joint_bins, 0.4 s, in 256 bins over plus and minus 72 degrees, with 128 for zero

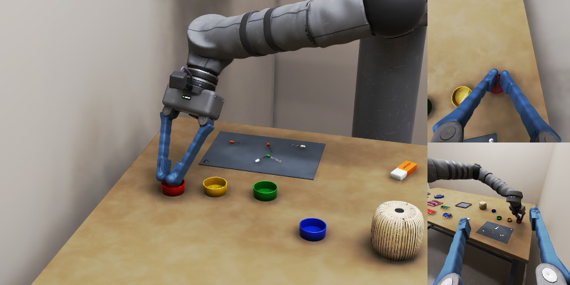R joints 40 60 -45 136 124 -31 135, 383 -20 1138, 12 99 -7, 97 -11 20, 124. L joints 88 52 -108 102 -158 92 78, 613 387 883, 41 39 -82, 69 -72 0, 5. Camera 791 1446 1487, -21 -87 -45, -97 24 -1

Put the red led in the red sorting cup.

128 128 128 128 128 128 128 255 128 128 128 128 128 128 128 41
